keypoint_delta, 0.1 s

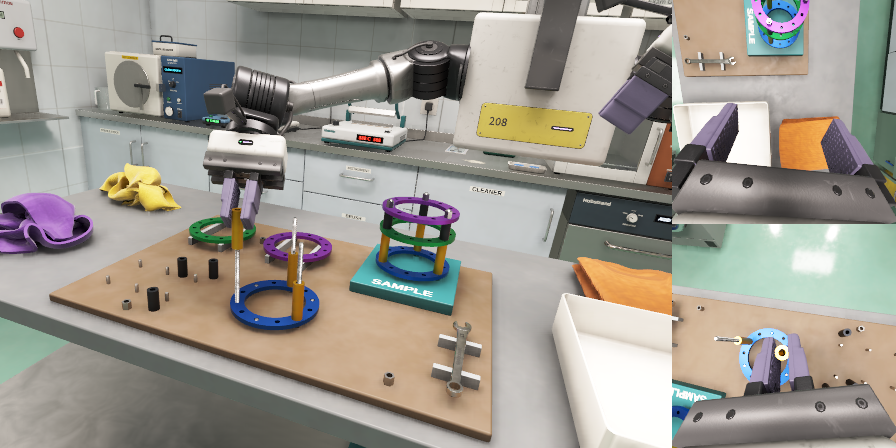R -106 175 488, -2 76 -65, -100 0 2, 13. L 353 21 532, -39 89 22, 51 2 86, 94. Camera 317, 3 34 94, 100 -8 0

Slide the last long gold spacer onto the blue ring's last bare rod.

R499537501496500499505500499 L500500500
